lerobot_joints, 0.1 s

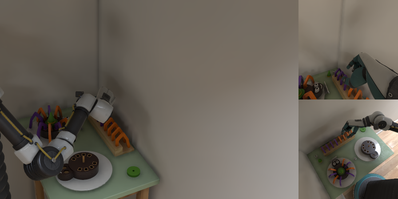R joints 1 39 107 72 -37 1, 519 -280 229, 35 59 -72, 89 1 45, 16, tips 15 25 124, 15 68 126, 6 43 75, -10 40 66, -22 39 60. Torso joints 460. Base. Camera -668 -1060 1156, 77 35 -54, 45 -89 7
{"j1.pos": 1.3, "j2.pos": 39.4, "j3.pos": 106.7, "j4.pos": 72.3, "j5.pos": -37.5, "j6.pos": 1.4, "grip.pos": 16, "thumb_x.pos": 15.2, "thumb_y.pos": 25.2, "thumb_z.pos": 124.5, "index_x.pos": 14.9, "index_y.pos": 68.2, "index_z.pos": 125.5, "middle_x.pos": 6.2, "middle_y.pos": 43.3, "middle_z.pos": 74.6, "ring_x.pos": -9.6, "ring_y.pos": 40.3, "ring_z.pos": 66.4, "little_x.pos": -21.5, "little_y.pos": 39.2, "little_z.pos": 60.0, "t1.pos": 459.9, "forward.pos": 0.0, "left.pos": 0.0, "turn_left.pos": 0.0}

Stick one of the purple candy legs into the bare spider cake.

{"j1.pos": 15.2, "j2.pos": 26.4, "j3.pos": 93.0, "j4.pos": 62.9, "j5.pos": -51.3, "j6.pos": -23.2, "grip.pos": 16, "thumb_x.pos": 15.2, "thumb_y.pos": 25.1, "thumb_z.pos": 124.4, "index_x.pos": 14.7, "index_y.pos": 68.2, "index_z.pos": 125.5, "middle_x.pos": 5.9, "middle_y.pos": 43.6, "middle_z.pos": 74.1, "ring_x.pos": -9.7, "ring_y.pos": 40.5, "ring_z.pos": 65.8, "little_x.pos": -21.1, "little_y.pos": 39.2, "little_z.pos": 59.5, "t1.pos": 459.9, "forward.pos": 0.0, "left.pos": 0.1, "turn_left.pos": 0.0}
